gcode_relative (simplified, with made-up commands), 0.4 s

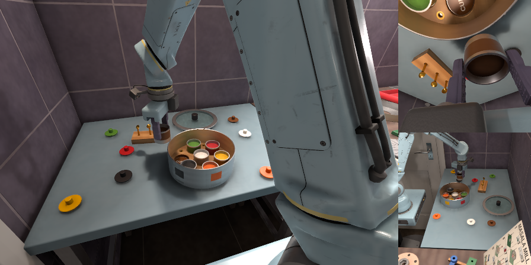R 490 155 133, 0 -1 -100, -88 47 0, 47. Camera 17 188 402, 81 -24 -53, -28 -96 0

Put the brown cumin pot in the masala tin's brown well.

G91 G1 X-2.1 Y-44.2 Z-27.5 A0.3 B-0.2 C4.9 S37.8
